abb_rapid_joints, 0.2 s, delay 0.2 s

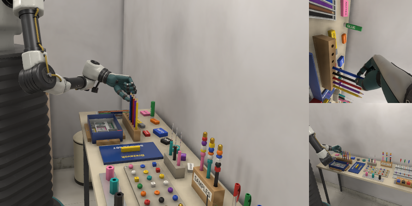R joints -23 23 107 -48 -84 23, 227 -507 141, -45 -77 -45, 86 -51 1, 0, tips 15 36 125, 16 56 127, 7 43 74, -10 40 66, -21 39 60. Torso joints 433. Base. Camera -801 -1120 494, 86 42 -29, 45 -89 5
MoveAbsJ [-23.5,23.0,107.1,-48.4,-84.4,23.5], vmax, fine, tool0;
g_MoveTo 0.0;
Set_thumb [14.9,35.8,124.8];
Set_index [16.2,56.0,126.5];
Set_middle [6.7,43.4,74.3];
Set_ring [-9.9,40.4,66.1];
Set_little [-21.1,39.4,59.6];
Set_torso [433.2];
Set_base [0.0,0.0,0.0];

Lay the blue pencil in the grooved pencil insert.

MoveAbsJ [-23.6,23.2,107.8,-48.1,-84.9,23.0], vmax, fine, tool0;
g_MoveTo 0.4;
Set_thumb [15.9,46.9,121.0];
Set_index [18.2,44.3,121.5];
Set_middle [6.7,43.3,71.3];
Set_ring [-9.9,40.4,63.1];
Set_little [-20.1,39.4,56.2];
